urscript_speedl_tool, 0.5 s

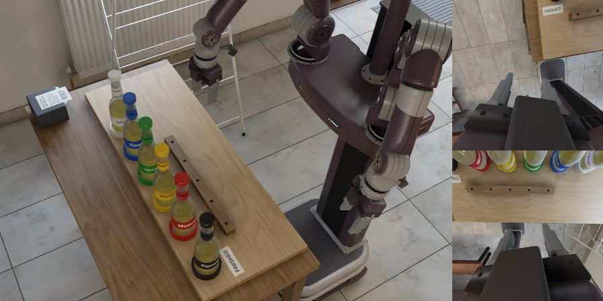R -24 1138 1166, -2 100 -3, -66 1 75, 60. L 360 1142 733, -20 98 -3, -17 -1 98, 60. Base. Camera 1478, 3 77 64, 100 -4 0

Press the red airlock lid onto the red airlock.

speedl(in_tool([-0.040, 0.032, 0.008, 0.00, -0.04, 0.04]), a=5) # right
rq_move(92) # right
speedl(in_tool([0.000, 0.000, 0.000, 0.00, 0.00, 0.00]), a=5) # left
rq_move(92) # left
set_base([0.000, 0.000, 0.000])
